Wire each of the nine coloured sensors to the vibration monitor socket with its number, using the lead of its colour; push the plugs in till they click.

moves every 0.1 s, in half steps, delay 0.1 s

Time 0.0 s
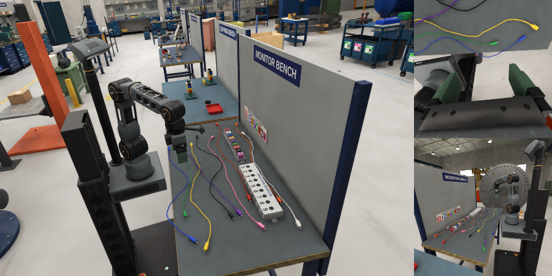C529 R458642470499600500530500405094e395586526

hold
R500496500
R500482500e500482500
R500466500e500464500
R500456500e500456500
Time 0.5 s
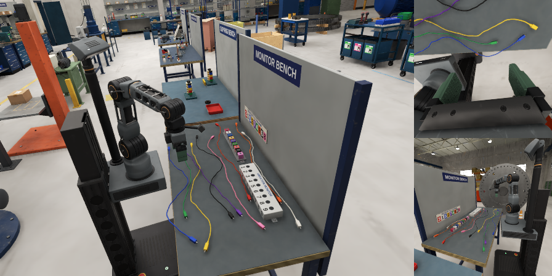C529 R458639470499600500530500405094e395585526

R500448500e500458500
R500448500e500458500
R500458500e500460500
R500462500e500460500
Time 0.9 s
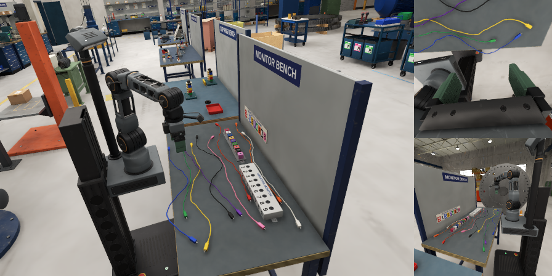C529 R458629470499600500530500405094e395575527

R500462500e500460500
R500464500e500460500
R500472500e502460500
Re502476500
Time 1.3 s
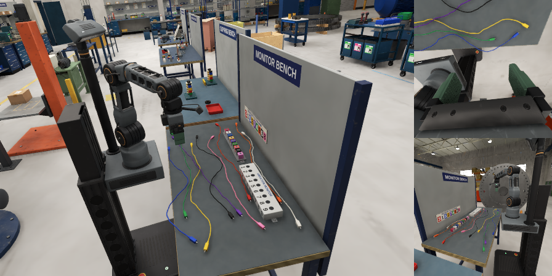C529 R458620470499600500530500405094e395566526

hold
hold
hold
hold
hold
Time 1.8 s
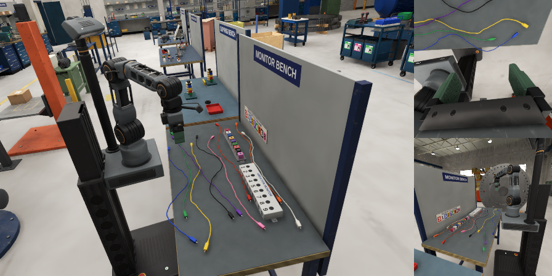C529 R458620470499600500530500405094e395563526

B501500494
B503500483
B505500470
B507500459
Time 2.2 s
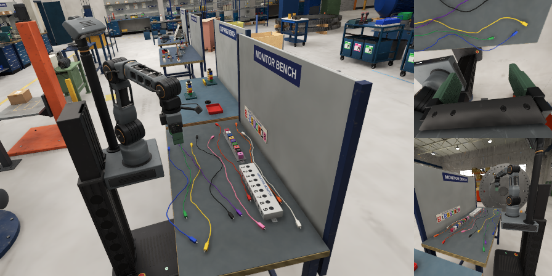C529 R457620468499600500528500404094e396563526

B510500449
B511499441
R499500498 B512499434
B513499429
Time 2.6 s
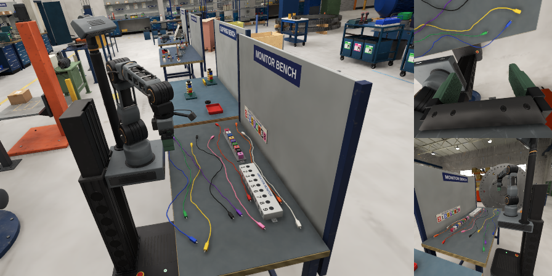C529 R450620456499600500511500401094e399563524

B514499426
B515499423
B515499422
B514499426
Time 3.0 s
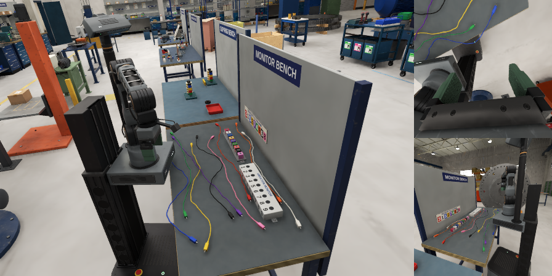C529 R438620442499600500488500401094e404563520

B513499428
B512499436
B510499443
B509499451
